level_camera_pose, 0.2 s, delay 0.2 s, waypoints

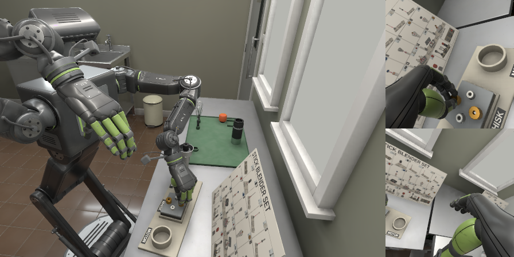R -172 279 407, 0 100 0, 92 0 -39, 96, tips 15 -12 123, 21 106 124, 4 106 125, -13 107 122, -28 104 102. L -22 647 582, -1 100 0, -64 -1 77, 0, tips 15 -40 124, 24 -56 125, 6 -53 123, -10 -40 58, -21 -41 52. Base. Camera 721, 2 51 86, 100 -3 0
R457570352500600500592500461096t500500500i500500500m500500500r500500500l500500500 L495662396499600500436499577000t500500500i500500500m500500500r500500500l500500500 B500500500

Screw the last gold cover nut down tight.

R457570351 L495660396500600500432500573003t500502501i500500501m500497503r500500505l500501505 B500501500
